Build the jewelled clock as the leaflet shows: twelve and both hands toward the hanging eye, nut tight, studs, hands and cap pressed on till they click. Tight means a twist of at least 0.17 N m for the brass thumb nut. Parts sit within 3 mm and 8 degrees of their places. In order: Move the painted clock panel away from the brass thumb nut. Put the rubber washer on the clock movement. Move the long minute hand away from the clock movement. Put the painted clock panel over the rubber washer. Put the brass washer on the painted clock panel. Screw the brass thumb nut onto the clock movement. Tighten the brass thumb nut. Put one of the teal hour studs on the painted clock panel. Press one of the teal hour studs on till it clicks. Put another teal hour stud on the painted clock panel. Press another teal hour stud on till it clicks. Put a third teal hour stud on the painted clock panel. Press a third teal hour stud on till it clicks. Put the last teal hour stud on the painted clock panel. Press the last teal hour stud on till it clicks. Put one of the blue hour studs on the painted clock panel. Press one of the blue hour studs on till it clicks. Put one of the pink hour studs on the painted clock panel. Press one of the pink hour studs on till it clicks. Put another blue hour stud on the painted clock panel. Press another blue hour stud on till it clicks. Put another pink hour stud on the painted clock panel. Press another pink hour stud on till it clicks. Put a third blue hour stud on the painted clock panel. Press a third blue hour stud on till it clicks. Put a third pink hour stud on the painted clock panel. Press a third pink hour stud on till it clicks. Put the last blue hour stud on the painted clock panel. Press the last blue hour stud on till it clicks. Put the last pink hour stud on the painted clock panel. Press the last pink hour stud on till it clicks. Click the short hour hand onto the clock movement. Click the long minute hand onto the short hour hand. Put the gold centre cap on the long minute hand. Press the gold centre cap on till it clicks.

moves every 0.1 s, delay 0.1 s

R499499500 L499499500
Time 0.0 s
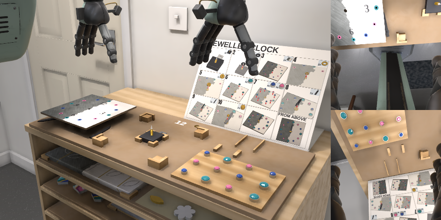C521 R532545434500600499430500572126t500425645i523574647m500574647r477574647e524445365 L449551493500600500570500429126t500576645i523426647m500426647r477426647e395455534

B499495503
B496484512
B493469522
B490456530
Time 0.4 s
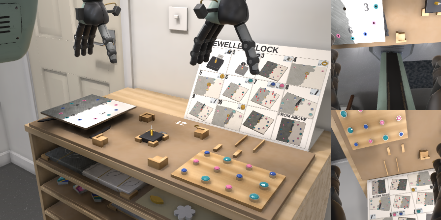C521 R534545435500600499428501569126t500425645i523574647m500574647r477574647e529445364 L449551490500600500573500432126t500576645i523426647m500426647r477426647e394455528

B488450535
L502499495 B488449536
B489453533
R497499503 B492465525
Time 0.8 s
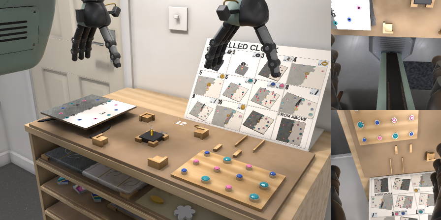C521 R543545427499600500421500561126t500425645i523574647m500574647r477574647e545445359 L453550474499600501580501439126t500576645i523426647m500426647r477426647e393455509

R496499504 B496480515
hold
hold
hold
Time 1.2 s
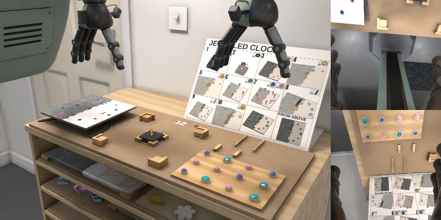C521 R545545428500600499419500559126t500425645i523574647m500574647r477574647e549445360 L453551473500600500581500442126t500576645i523426647m500426647r477426647e392455504

hold
hold
hold
hold
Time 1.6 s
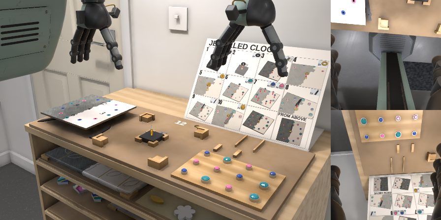C521 R545545428500600499420500559126t500425645i523574647m500574647r477574647e549445359 L453551472500600500581501442126t500576645i523426647m500426647r477426647e393455504

hold
hold
hold
hold
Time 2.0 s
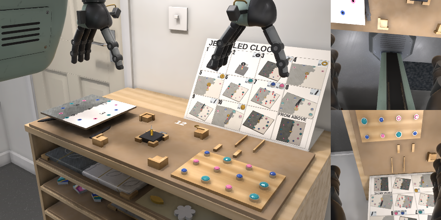C521 R545545428500600499420500559126t500425645i523574647m500574647r477574647e549445359 L453551472500600500581501442126t500576645i523426647m500426647r477426647e393455504

R500499498
R502498496
R504497495501500500500
R505496493
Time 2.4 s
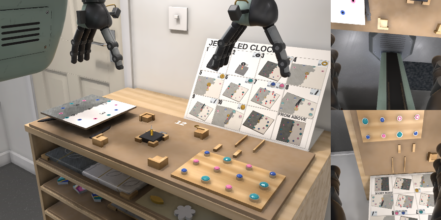C521 R546545427499600500419500559126t500425645i523574647m500574647r477574647e549445357 L453551472500600500581501442126t500576645i523426647m500426647r477426647e393455504

R506496491501501500500
R508495489502501500500
R510495486502500501500
R510495484502500501500
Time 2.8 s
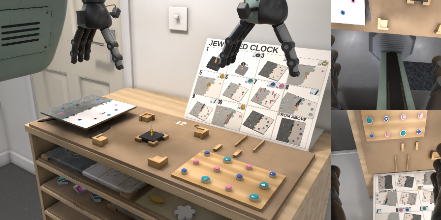C521 R549544423499600502420498560126t500425645i523574647m500574647r477574647e549446352 L453551472500600500581501442126t500576645i523426647m500426647r477426647e393455504

R510495483502500501500e499503480
R510496482503500501500e499504478
R509496481503500502500e500508475
R508498480504499502500e499511474
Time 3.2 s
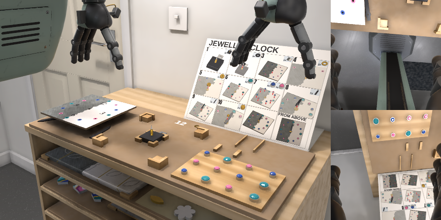C521 R555542415496600507420493560126t500425645i523574647m500574647r477574647e549450338 L453551472500600500581501442126t500576645i523426647m500426647r477426647e393455504

R506500480504499503500
R504501480505498503500
R502503481506498504500e498520472
R499505483506497504500e497520475
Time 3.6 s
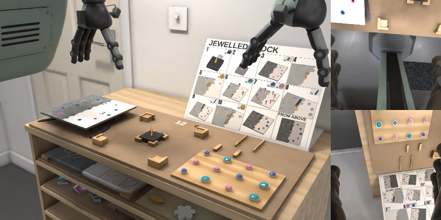C521 R557543407490598515419483556126t500425645i523574647m500574647r477574647e549458324 L454551472500600500581501442126t500576645i523426647m500426647r477426647e393455504

R497506487506497504500e498522478
R494508490507497505500e498525480
R493510493507496505500e498525483
R492511497507496505500e499525487
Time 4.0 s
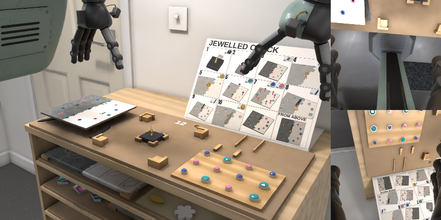C521 R556546403483596523418473551126t500425645i523574647m500574647r477574647e548467316 L453551472500600500581501442126t500576645i523426647m500426647r477426647e393455504

R490511500507497505500e499525490
R489510503507497504500e499523492
R488510506507496504500e500522494
R487510509507495504500e501520498
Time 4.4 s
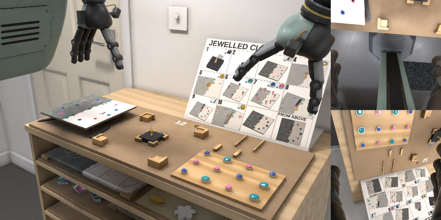C521 R551552405473590533418461541126t500425645i523574647m500574647r477574647e547482310 L454551472500600500581501442126t500576645i523426647m500426647r477426647e393455504

R485511511507495504500e502522501
R483510514507494504500e502525503 Le500501500
R480509518508493504500e505527507
R478508521508492504500e506524511
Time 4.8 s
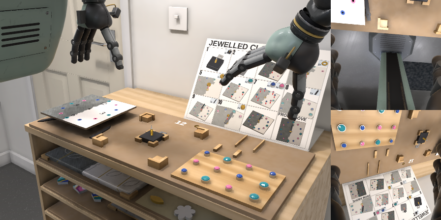C521 R545556411464585540418451529126t500425645i523574647m500574647r477574647e548491311 L453551472500600500581501442126t500576645i523426647m500426647r477426647e393455504

R476506525508490504500e507525516
R474505526508489503500e508524519
R473504527507489502500e508521522
R472503527507488501500e509517525
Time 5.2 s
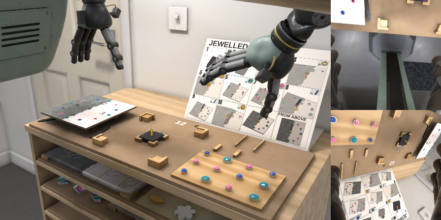C521 R534559423454578542417445510126t500425645i523574647m500574647r477574647e551501319 L454551472500600500581501442126t500576645i523426647m500426647r477426647e393455504

R471500527507487500500e510513528
R471499526506487499500e510510530
R471498524506486499500e509507530
R472498522505486498500e509502531
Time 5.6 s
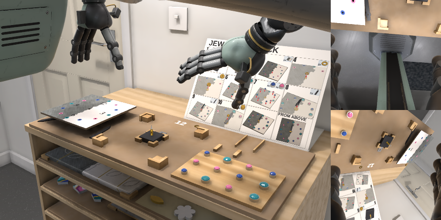C521 R521559434445574539417446487126t500425645i523574647m500574647r477574647e555505331 L453551472500600500581501442126t500576645i523426647m500426647r477426647e393455504

R472498521505485496500e509497533
R473497519504485495500e508494534
R475497517504486495500e507491533
R477498514503485494500e506487533
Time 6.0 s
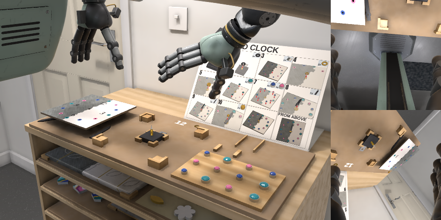C521 R510558442442575531419452465126t500425645i523574647m500574647r477574647e558502345 L453551472500600500581501442126t500576645i523426647m500426647r477426647e393455504

R481499511502485493500e505484533
R485499509502487492500e504481530
R487499508501487491500e501477529
R491500505501487491500e501477528
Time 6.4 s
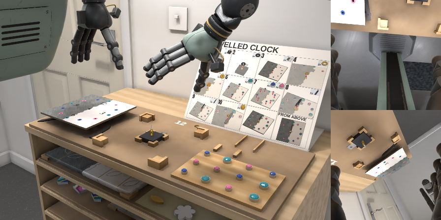C521 R504559446446581521424463447126t500425645i523574647m500574647r477574647e560494358 L453551472500600500581501442126t500576645i523426647m500426647r477426647e393456504

R495500504500488490500e500475527
R498500502500490490500e497472523
R502500501500490490500e496472521
R506499499499490489500e495472521
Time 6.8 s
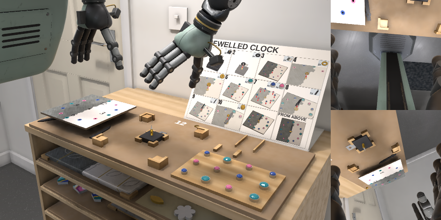C521 R503559447455588513429474434126t500425645i523574647m500574647r477574647e559482367 L453551472500600500581501442126t500576645i523426647m500426647r477426647e393456504

R509499499499492489500e494472518
R511499498499493489500e493472515
R513498498499493489500e493472512
R514497497499494490500e491473512
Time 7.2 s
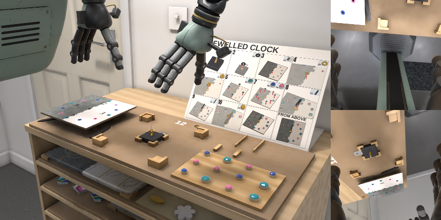C521 R509559447469595507434484426126t500425645i523574647m500574647r477574647e556470373 L453551472500600500581501442126t500576645i523426647m500426647r477426647e393455504

R516496496498495490500e491474510
R517495496498496490500e491476509
R517494497499497491500e490478508
R517494496499497492500e490479506
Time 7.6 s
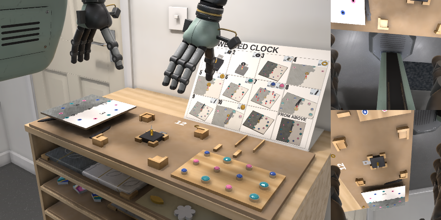C521 R517558445483598504438492422126t500425645i523574647m500574647r477574647e553459376 L453551472500600500581501442126t500576645i523426647m500426647r477426647e393455504

R516494496498497492500e491481506
R514493496499498493500e492484505
R513493496499498494500e492485504
R512494496499498494500e492487504
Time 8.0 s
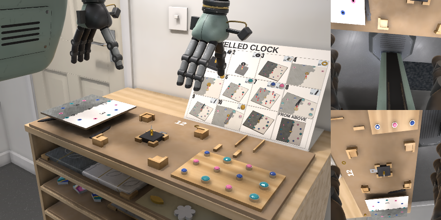C521 R525555444493600501440497420126t500425645i523574647m500574647r477574647e549451377 L453551472500600500581501442126t500576645i523426647m500426647r477426647e393455504

R511495497499499495500e493490504
R509495497499499496500e495492503
R506496497499500497500e496494503
R504497498500500498500e497495502
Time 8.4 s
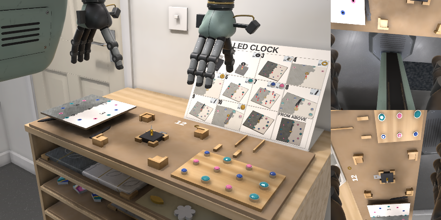C521 R529553443499600500441499419126t500425645i523574647m500574647r477574647e547447377 L453551472500600500581501442126t500576645i523426647m500426647r477426647e393455504

hold
R500498499500500499500
hold
hold
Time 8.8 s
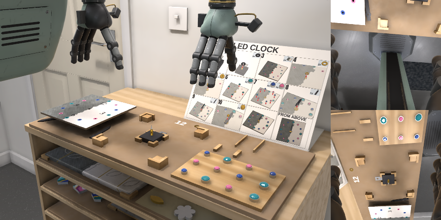C521 R530553443500600500441500419126t500425645i523574647m500574647r477574647e546446377 L453551472500600500581501442126t500576645i523426647m500426647r477426647e393455504

hold
hold
hold
R498499499
hold
R498499499
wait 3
R499503499e500505502 L499503499e501504500
R499509499e500512502 L499510499e501511500
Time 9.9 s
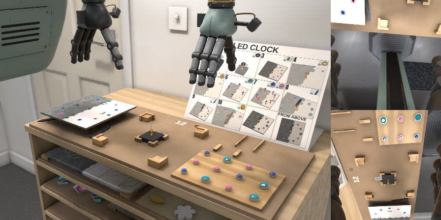C521 R530553443500600500441500419126t500425645i523574647m500574647r477574647e546447377 L453551472500600500581501442126t500576645i523426647m500426647r477426647e393456504

R499516499e500518502 L499517499e501518500
R499522499e500522503 L499522500e502522501
R499525499e501523504 L499524500e502524501
R499521500e500521503 L499521499e501521501
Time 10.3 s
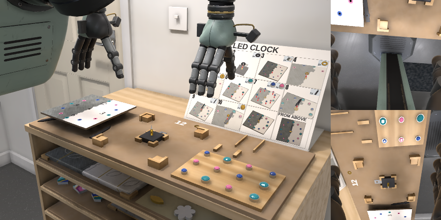C521 R530562442500600500441500419126t500425645i523574647m500574647r477574647e547456378 L453559472499600500581501442126t500576645i523426647m500426647r477426647e393465505

R499518499e500520502 L499519499e501520500
R499518499e500520502 L499518499e501520500
R499519499e500521502 L499519499e501521500
R499518499e499520502 L499518499e500520500
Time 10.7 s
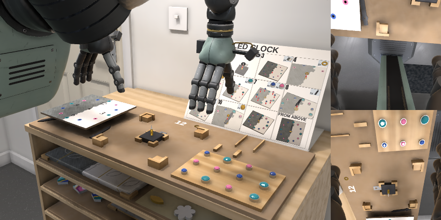C521 R530571442500600500441500419126t500425645i523574647m500574647r477574647e547464378 L453569472500600500581501442126t500576645i523426647m500426647r477426647e393473505

R499518499e499520501 L499518499e500520500
R499519499e500522502 L499519499e500521500
R499519499e500522502 L499520500e500521500
R499516500e499519501 L499516500e499519499
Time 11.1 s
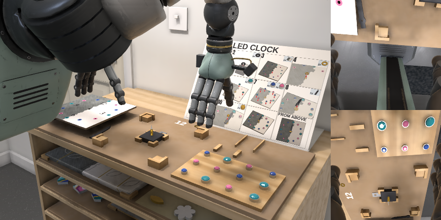C521 R530579442500600500441500419126t500425645i523574647m500574647r477574647e547473377 L453577472500600500581501442126t500576645i523426647m500426647r477426647e393482504

R499509500e498513500 L499509499e499513499
L499502499
hold
hold
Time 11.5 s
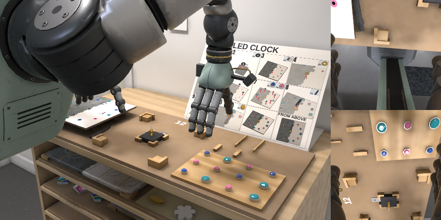C521 R530583443500600500441500419126t500425645i523574647m500574647r477574647e546476377 L453581472500600500581500442126t500576645i523426647m500426647r477426647e393485504

hold
hold
Li500499500r500499500
Li500492496r500492496
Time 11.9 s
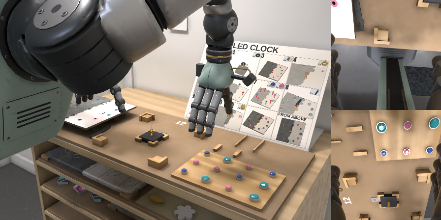C521 R530583443500600500441500419126t500425645i523574647m500574647r477574647e546476377 L453581472500600500581501442126t500576645i523426646m500426647r477426646e393485504

Li500484492r500484492
Li500481489r500481489
Li500483489r500483489
Li500487491r500487491
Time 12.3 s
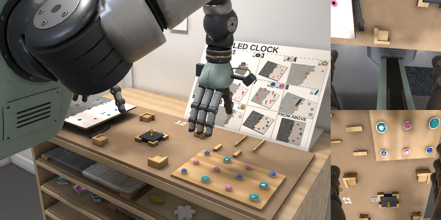C521 R530583443500600500441500419126t500425645i523574647m500574647r477574647e546476377 L453581472500600500581501442126t500576645i523407636m500426647r477407636e393485504

Li500491493r500491493
hold
hold
Ri500502499r500502499
Ri500509496r500509496
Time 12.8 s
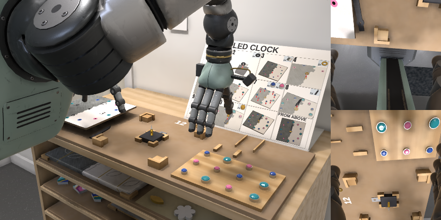C521 R530583443500600500441500419126t500425645i523574647m500574647r477574647e546476377 L453581472500600500581501442126t500576645i523398629m500426647r477398630e393485504

Ri500514493r500514493
Ri500519489r500519489
Ri500515491r500515491
Ri500513491r500513491
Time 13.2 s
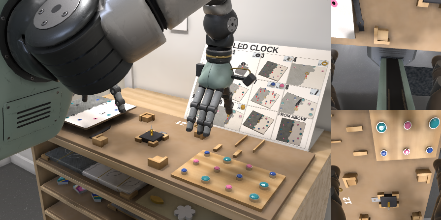C521 R530583443500600500441500419126t500425645i523587640m500574647r477587640e546476377 L453581472500600500581501442126t500576645i523398629m500426647r477398629e393485504

Ri500509493r500509493
Ri500507495r500507495
hold
L498500502500496500500t500497500m500503500e499497499
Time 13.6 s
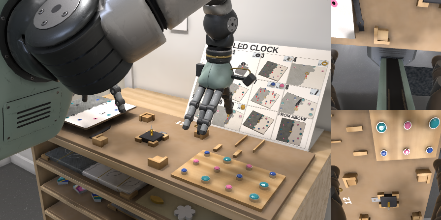C521 R530583443500600500441500419126t500424645i523602629m500574647r477602629e546476377 L453581472500600500581501442126t500576645i523398629m500426647r477398629e393485504

L497500508500489500500t500494500m500507500e495491497
L495500514500481500500t500491500m500509500e491495499
L493501520500473500500t500491500m500507500e486503504
L492501523500469500500t500493502i500502501m500512503r500502501e485506505
